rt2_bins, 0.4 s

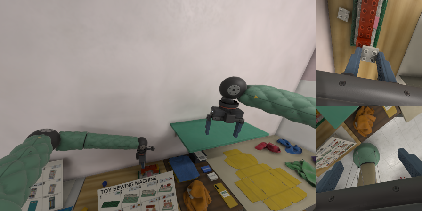R 611 -199 581, 0 0 -100, 0 -100 0, 110. L 733 239 146, 0 0 -100, -95 -32 0, 31. Base. Camera 157 16 873, 92 16 -36, 17 -99 0

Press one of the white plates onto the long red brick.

0 128 127 128 128 128 128 0 153 92 122 128 128 135 215 128 128 128
